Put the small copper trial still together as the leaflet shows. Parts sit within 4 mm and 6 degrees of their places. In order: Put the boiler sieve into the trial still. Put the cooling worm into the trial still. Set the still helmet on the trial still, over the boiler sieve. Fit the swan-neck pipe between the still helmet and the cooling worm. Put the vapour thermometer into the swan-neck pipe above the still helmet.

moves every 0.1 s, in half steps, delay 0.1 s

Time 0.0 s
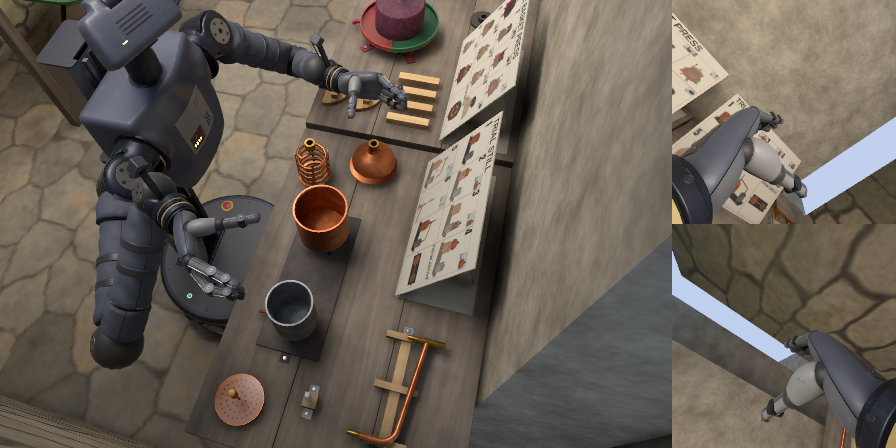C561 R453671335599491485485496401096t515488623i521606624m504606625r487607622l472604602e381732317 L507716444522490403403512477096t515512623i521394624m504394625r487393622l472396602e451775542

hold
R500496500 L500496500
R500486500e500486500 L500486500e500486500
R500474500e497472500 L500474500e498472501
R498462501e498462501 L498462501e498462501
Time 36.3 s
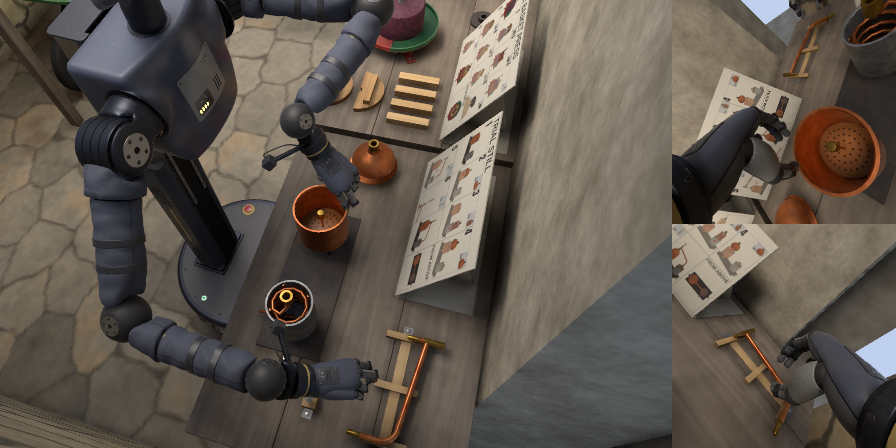C561 R497770308531595504595469508032t515524625i524570625m507570625r490540566l478539560e389735331 L487754415516597520437495578041t515482624i523425626m506425625r490459566l479460559e506686493

R580542509522528510500 L539524596514502480500e502492565
R579540511522528510500 L537524596513502481500e497496566
R577538512521528511500 L537526596511502482500e494500575
R570536513521526511500 L535526597510502484500e491498583
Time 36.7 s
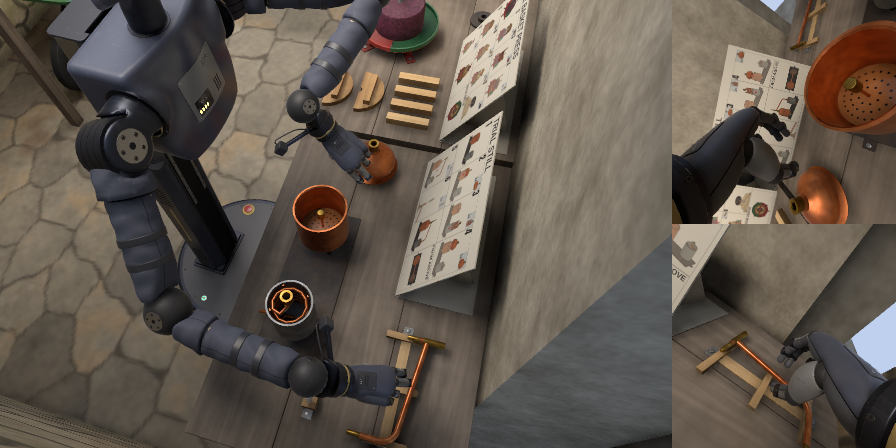C561 R514779310526595515596477484032t515524625i524570625m507570625r490540566l478539560e408737337 L496759436531591528438497578041t515482624i523425626m506425625r490459566l479460559e506685509

R559532512519524510500 L535524597508504485500e483496587
R539524511515520508500 L531522590507504486500e477504589
R521518508511516506500 L525522579506504489500e469522592
R507508502 L516518561503504492500e465530579
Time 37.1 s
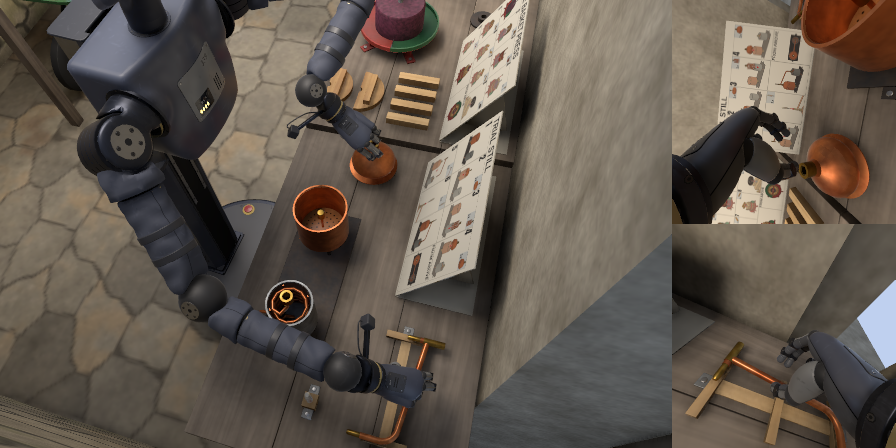C561 R524785312522595524593487466032t515524625i524570625m507570625r490540566l478539560e420735341 L504764456541585532440499580041t515482624i523425626m506425625r490459566l479460559e501687528

L512516540e469528562
L506510519
L502504506501500499500
hold
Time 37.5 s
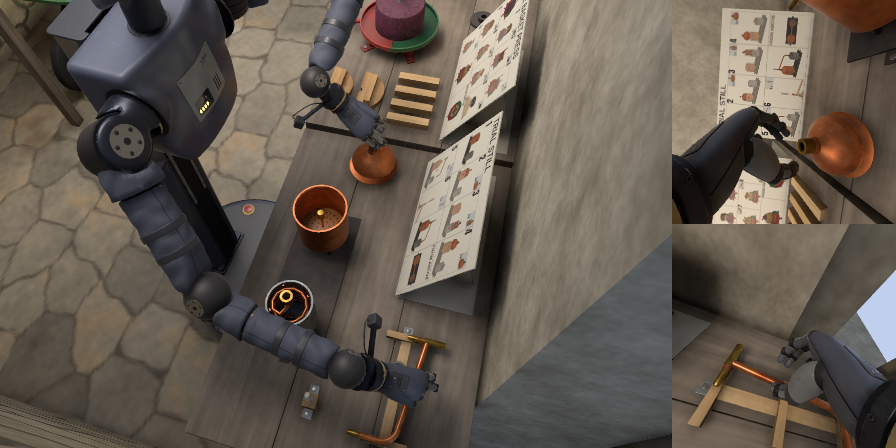C561 R525786313522594525592488464032t515524625i524570625m507570625r490540566l478539560e420735341 L506766463544584532441500581041t515482624i523425626m506425625r490459566l479460559e497691536

hold
R500500500 L499514499
L499528499
L499536499
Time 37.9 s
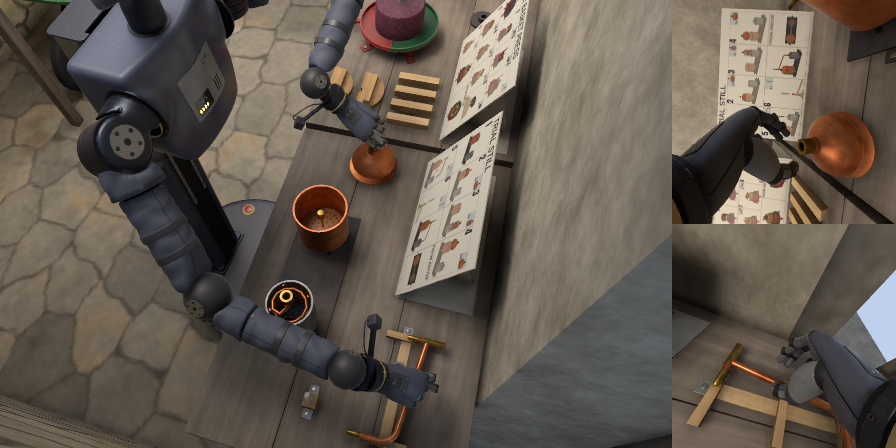C561 R525786312522594524592488464032t515524625i524570625m507570625r490540566l478539560e420735341 L506768463545583533441500581041t515482624i523425626m506425625r490459566l479460559e497693535

L501536499
L500530500
L500522500
hold
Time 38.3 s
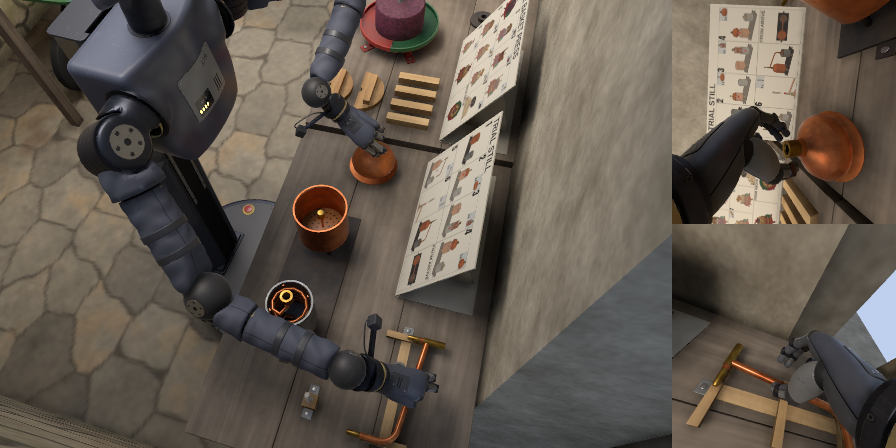C561 R525786312522594524592488464032t515524625i524570625m507570625r490540566l478539560e420735341 L506775463544583533441500581041t515482624i523425626m506425625r490459566l479460559e497697534

hold
hold
Lt500495500i500505500m500505500
hold
Lt500495500i500505500m500505500
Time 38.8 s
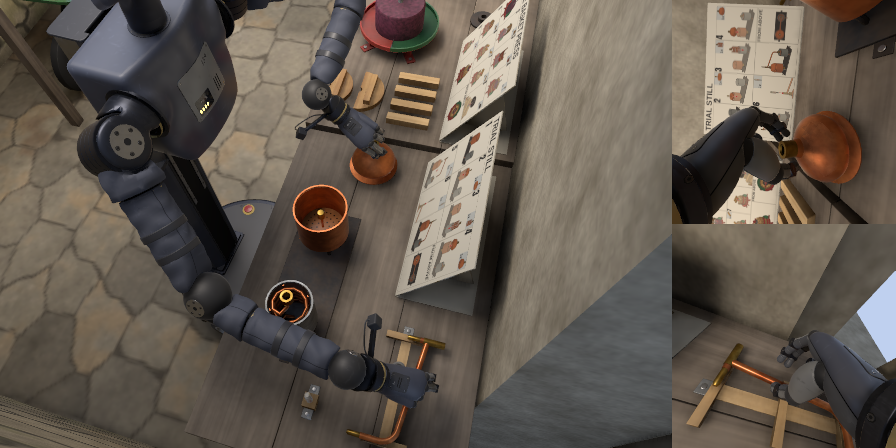C561 R525786312522594524592488464032t515524625i524570625m507570625r490540566l478539560e420735341 L506776463545583533441500581036t515479624i523428626m506428625r490459566l479460559e497697534

L500500500501500499500t500496500i500505500m500505500
Lt500496500i500505500m500505500
Lt500496500i500506500m500505500
Lt500495500i500506500m500505500
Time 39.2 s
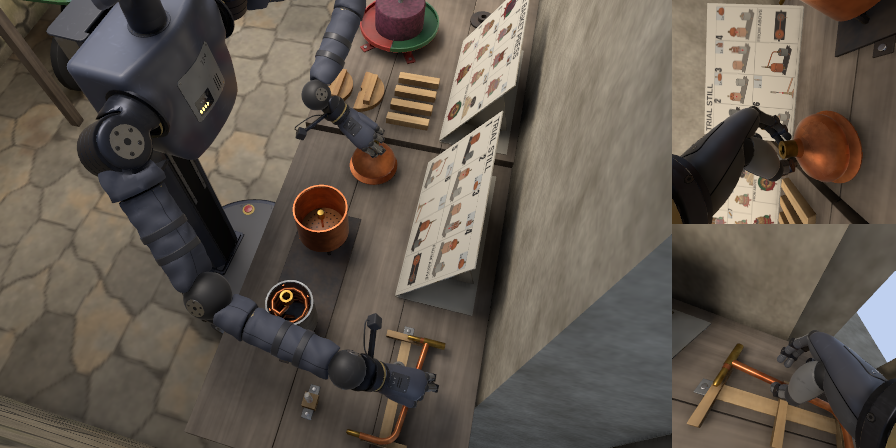C561 R525786312522594524592488464032t515524625i524570625m507570625r490540566l478539560e420735341 L506776463545583533441500581025t515474625i523434626m506434625r490459566l479460559e497697533

L499500501t499500500i500500499m500505500
Lt500496499i500503499m500502499
Lt501488497i499507498m500504498r500500499l500500499
Lt501485496i499508498m500505497r500500497l500500497
Lm500506497l501500497
Lt501486496i499508498r500500497
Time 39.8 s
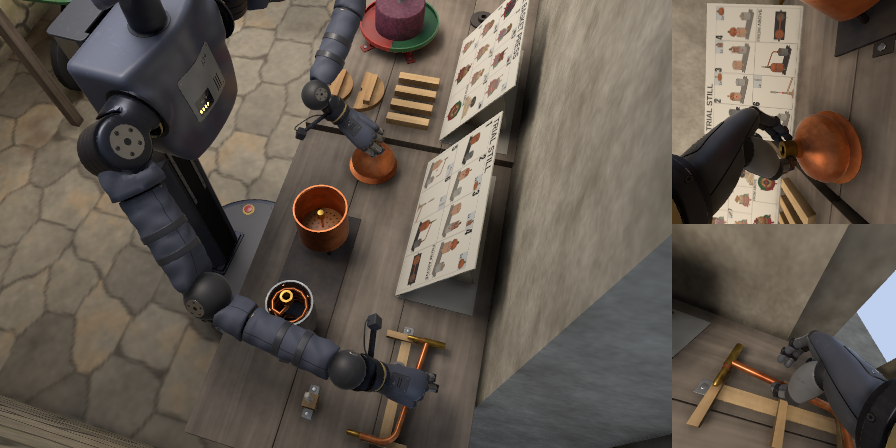C561 R525786312522594524592488464032t515524625i524570625m507570625r490540566l478539560e420735341 L506776463545583533441500581021t515473624i524436625m506437625r490459563l478460557e497697533

Lm500507497r500500497l501499498
Lt501485496i499509498l500500498
Lr500500497l500500498
Lt502484496l500500498
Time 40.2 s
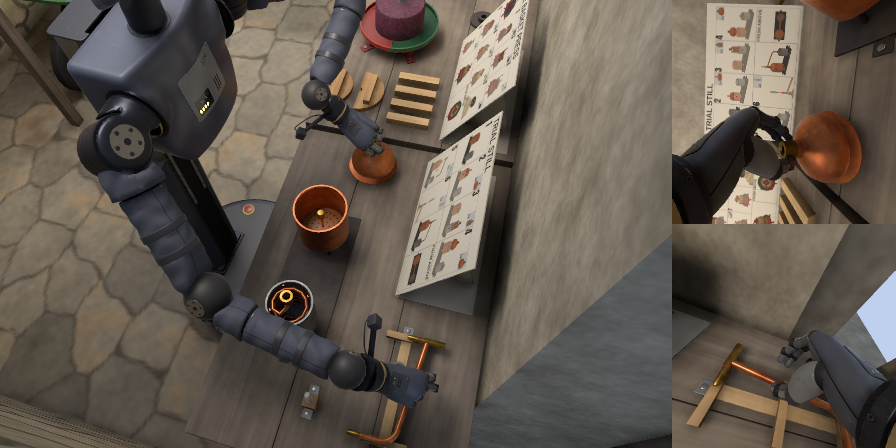C561 R525786312522594524592488464032t515524625i524570625m507570625r490540566l478539560e420735341 L506776463545583533441500581021t515473624i524436626m507437625r490459560l479460554e497697533

L500492500r500499497l500499498
L500476500t502483495m499507497l500499498e503482503
L500458494500502500500t501482495i498510497m499508497r500499498l500499498e505470506
L501448489500506503500t501481494i498511496m499509496r500499499e502466509
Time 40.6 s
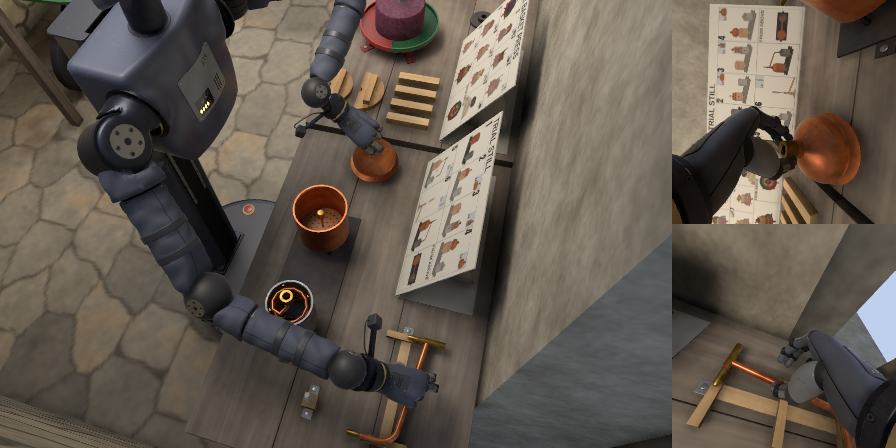C561 R525786312522594524592488464032t515524625i524570625m507570625r490540566l478539560e420735341 L506773463545583533441500581021t516472624i524436626m506437625r490459557l478459552e497696534

L500436476502510506500r500499499l500499499e507456502
L504422465502512509500r500499499e509444489
L503414452502514511500m500508497e513436481
L498412446503516513500
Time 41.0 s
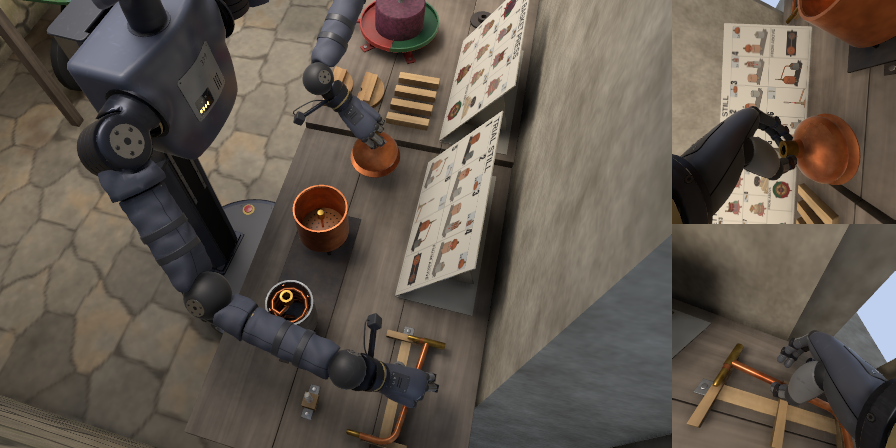C561 R525786313522594524592488464032t515524625i524570625m507570625r490540566l478539560e420735341 L507757456542585530449495586020t516472624i524437625m506437625r490457556l478458551e499683533

L492412443505516512500
L488412441504518510500
L478418439501522507500e508440464
L470424439500524506500e507444462
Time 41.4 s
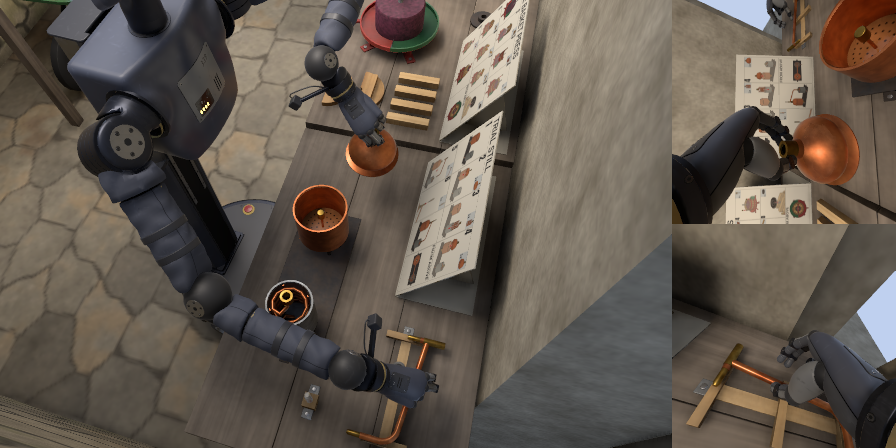C561 R525786312522594524592488464032t515524625i524570625m507570625r490540566l478539560e420735341 L504739443540588526462490592020t516472624i524436625m506437625r490457556l478458551e501670526

L459434435498526504500e506452452
L450444432497528503500
L441458430496530498500
L433472431495530494500
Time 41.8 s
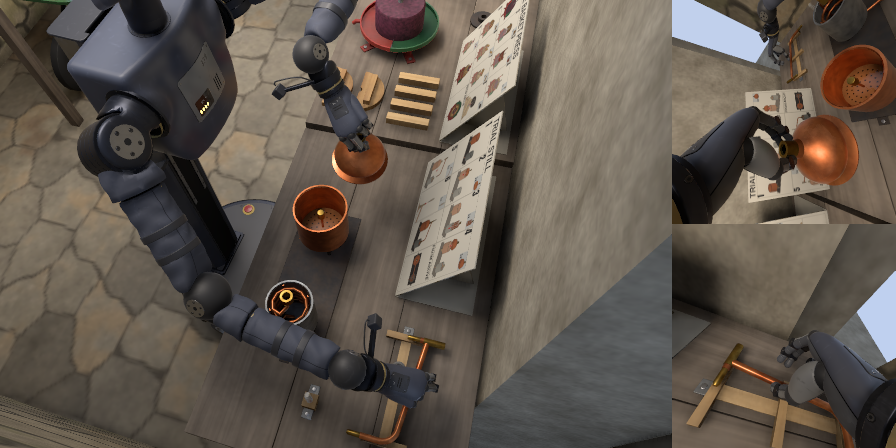C561 R525786312522594524592488464032t515524625i524570625m507570625r490540566l478539560e420735341 L496728430542589518479491597020t516472624i524437625m506437625r490457556l478458551e503663518

L429488432493532493500
L428502433491532492500e508504424
L430514439491528492500e506512422
L439520449492524491500e504520429
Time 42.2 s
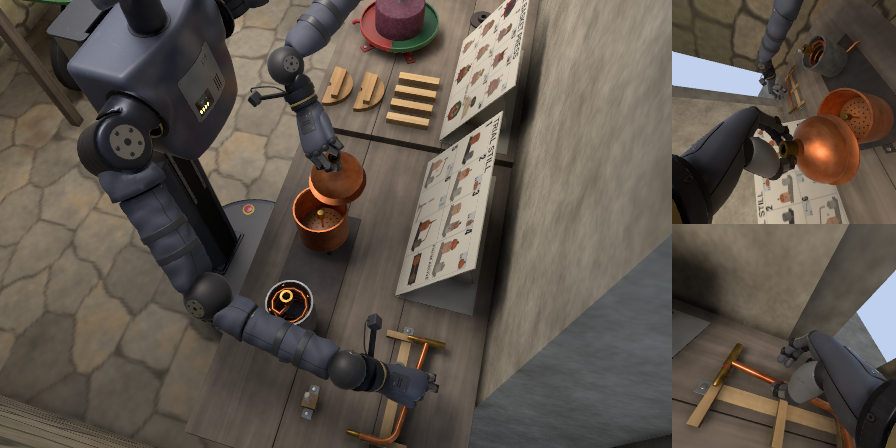C561 R525786312522594524592488464032t515524625i524570625m507570625r490540566l478539560e420735341 L481726415550587503502496600020t516472624i524437625m506437625r490457556l478458551e505662502

L454520460493520493500e502524445
L470520475495516497500e500520470
L484514488497510500500
hold
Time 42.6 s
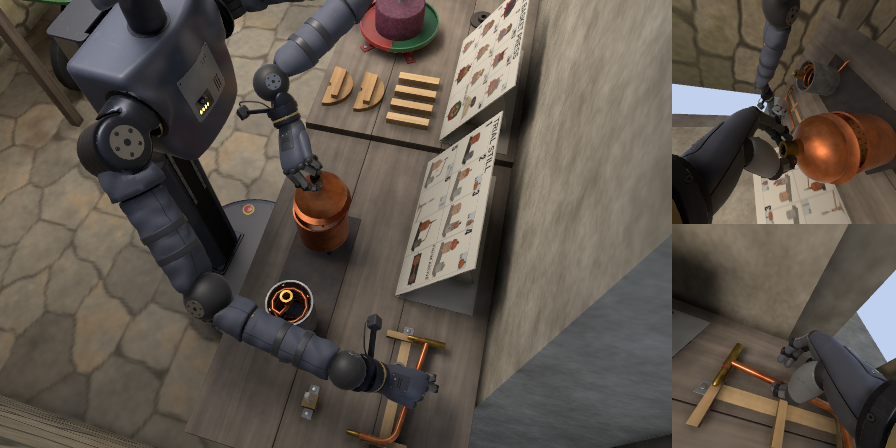C561 R525786312522594525592488464032t515524625i524570625m507570625r490540566l478539560e420735341 L472731407553584492515500599020t516472624i524436625m506437625r490457556l478458551e505666490

hold
hold
hold
L497502500
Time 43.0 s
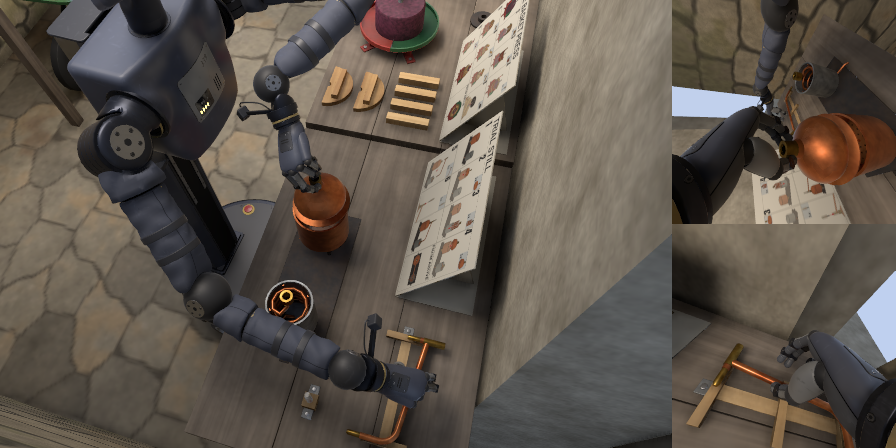C561 R525786312522594525592488464032t515524625i524570625m507570625r490540566l478539560e420735341 L472731407553585492516500599020t516472624i524437625m506437625r490457556l478458551e505667490

L496506498
L496508498
L496508498t500481494
L497510500
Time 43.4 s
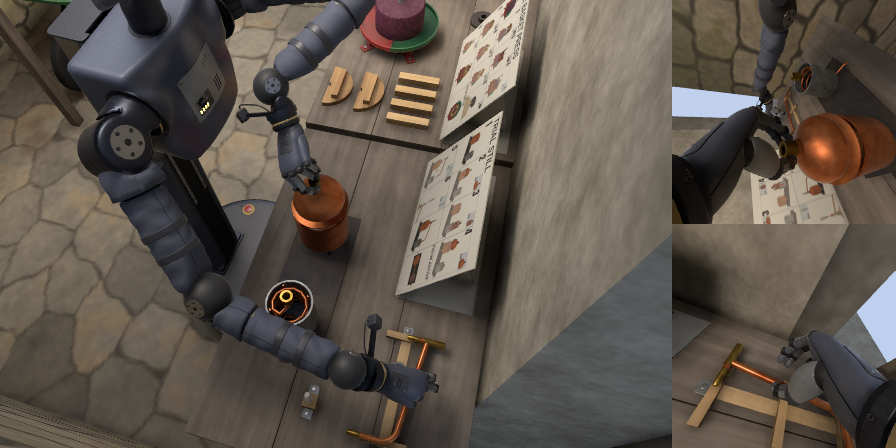C561 R525786312522594525592488464032t515524625i524570625m507570625r490540566l478539560e420735341 L471733406553585492516500599020t516472624i524437625m506437625r490457556l478458551e505669489

L499510501
L499510501
L500508500499500499500
L500508500
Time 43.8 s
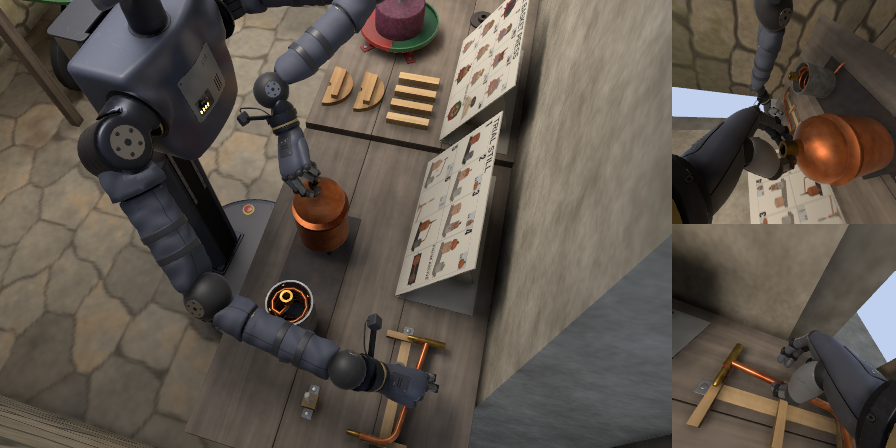C561 R525786312522594524592488464032t515524625i524570625m507570625r490540566l478539560e420735341 L471736406553584491516500599020t516472624i524437625m506437625r490457556l478458551e506671488

L500510500
L500512500
L499510501
hold
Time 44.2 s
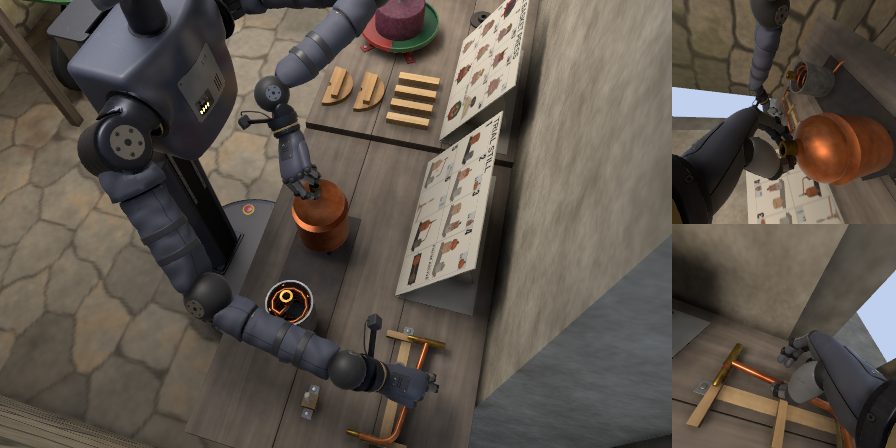C561 R525786312522594525592488464032t515524625i524570625m507570625r490540566l478539560e420735341 L471738406553584491516500599020t515472624i524437625m506437625r490457556l478458551e506673488

hold
hold
L500498500
hold
hold
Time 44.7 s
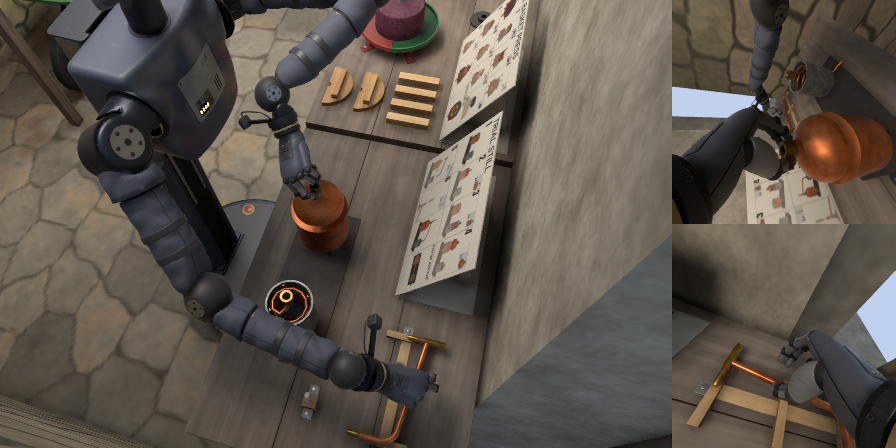C561 R525786312522594525592488464032t515524625i524570625m507570625r490540566l478539560e420735341 L471738406553584491516500599020t515472624i524437625m506437625r490457556l478458551e506673488

hold
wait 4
R500502500 Lt502482494i498510497
R499514499501502499500 Lt501491498i499505499m500504498
R496526498 Lt499500500i500499500m500499500
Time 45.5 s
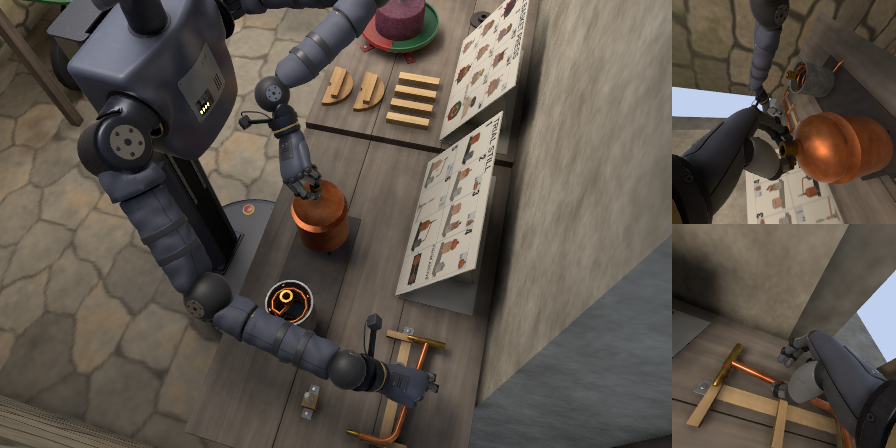C561 R525786312522594524592488464032t515524625i524570625m507570625r490540566l478539560e420735341 L471738406553584491516500599020t515472624i524437625m506437625r490457556l478458551e506673488

R497536500500502500500 Lt500501500i500498500m500498500
R500538500500502500500 Lt500502500i500497500m500497500
R501530501 Lt500503500i500497500m500496500
R500522500 Lt500508500i500492500m500491500r500501502l500501502
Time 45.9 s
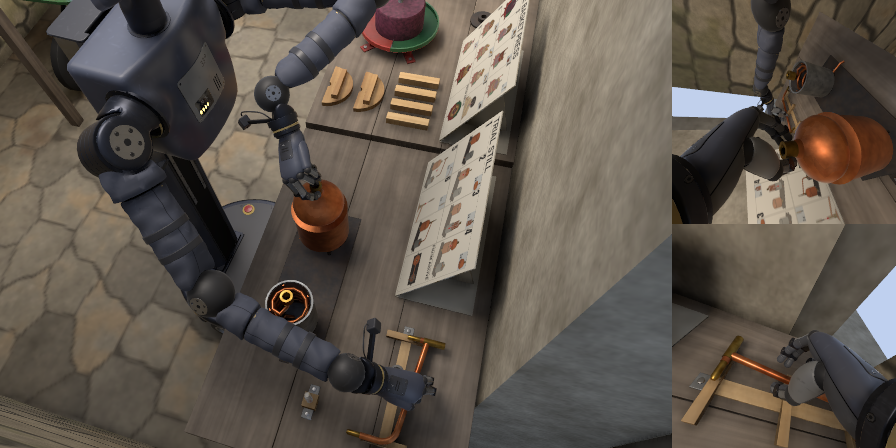C561 R525793312523594525592488462032t515524625i524570625m507570625r490540566l478539560e422736343 L471738406553584491516500599025t515475625i524434625m506435626r490457556l478458551e506673488

R500512500 Lt500507500i500492500m500492500r500501504
Lt500504500i499494500r500503505l501502506
Lr500501506l501501503
Rt500505500i500496500m500496500 Ll501502503
